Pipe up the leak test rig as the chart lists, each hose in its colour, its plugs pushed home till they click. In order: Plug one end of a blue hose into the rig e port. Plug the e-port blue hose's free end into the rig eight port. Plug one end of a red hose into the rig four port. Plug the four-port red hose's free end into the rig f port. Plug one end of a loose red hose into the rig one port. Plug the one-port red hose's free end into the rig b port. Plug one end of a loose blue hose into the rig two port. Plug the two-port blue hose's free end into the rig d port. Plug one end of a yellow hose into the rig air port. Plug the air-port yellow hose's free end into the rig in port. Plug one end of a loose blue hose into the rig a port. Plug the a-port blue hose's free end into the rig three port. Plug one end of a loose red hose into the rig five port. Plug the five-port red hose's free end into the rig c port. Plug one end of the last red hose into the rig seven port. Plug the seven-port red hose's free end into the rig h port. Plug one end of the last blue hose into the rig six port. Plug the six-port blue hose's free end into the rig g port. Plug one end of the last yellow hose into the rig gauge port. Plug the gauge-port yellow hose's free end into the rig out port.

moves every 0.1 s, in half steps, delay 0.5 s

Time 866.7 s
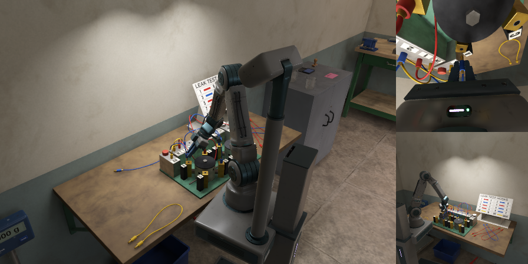C531 R494739588443581486525500403013e540617550

R508506502
R508508502
R508510502
R504512502
R502514500
R500514500
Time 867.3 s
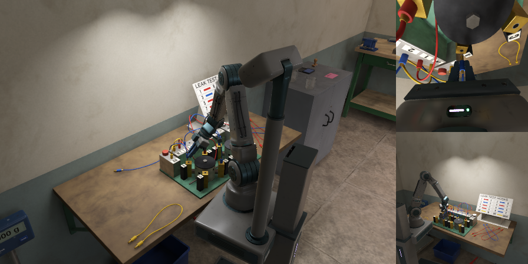C531 R495739588443581485525500403013e540617550

R500514500
R500514500
R500514500502502500500
hold
hold
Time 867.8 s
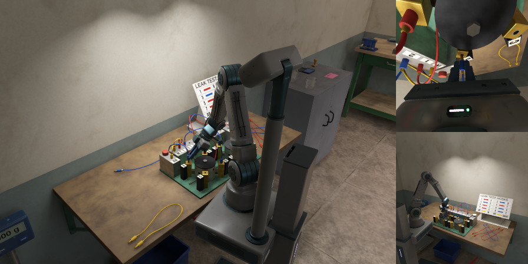C531 R496742588443581485525500403013e540618553

R500504502
hold
hold
R500512500500500498500
R500522500
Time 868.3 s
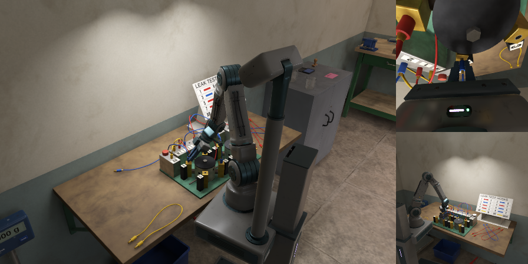C531 R496745588443581486524500403013e539619555

R500528500
R500530500
hold
R498524500
hold
